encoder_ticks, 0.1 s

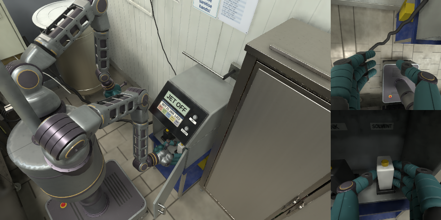R joints -14 117 -32 95 -154 88 -68, 660 -211 696, 94 -9 -34, -10 -100 1, 49, tips 0 -43 232, 37 33 235, 0 34 235, -37 35 235. L joints 6 62 -24 125 -30 -23 104, 497 293 803, 20 -10 -97, 2 -99 11, 71, tips 0 51 232, 37 -48 235, 0 -48 235, -37 -48 235. Torso joints 288. Camera 29 -739 2083, 43 48 -77, 77 -64 3
1888,3377,1678,3129,292,3050,1274,49,0,-43,232,37,33,235,0,34,235,-37,35,235,2120,2753,1773,3467,1711,1788,3228,71,0,51,232,37,-48,235,0,-48,235,-37,-48,235,288

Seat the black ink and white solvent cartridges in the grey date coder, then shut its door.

1882,3384,1686,3149,301,3073,1281,64,0,-51,232,37,45,235,0,46,235,-37,46,235,2120,2753,1773,3467,1712,1788,3228,71,0,51,232,37,-49,235,0,-48,235,-37,-48,235,289
